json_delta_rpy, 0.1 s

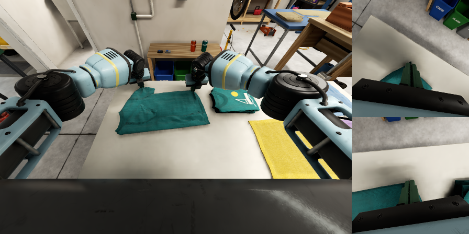R 713 -100 837, 34 5 -94, 16 -99 0, 1. L 744 206 837, 36 12 -92, 32 -95 0, 3. Base. Head 0 55. Camera 184 0 1304, 58 0 -82, 0 -100 0

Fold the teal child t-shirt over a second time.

{"right": {"grip": 0.00}, "left": {"grip": 0.01}}
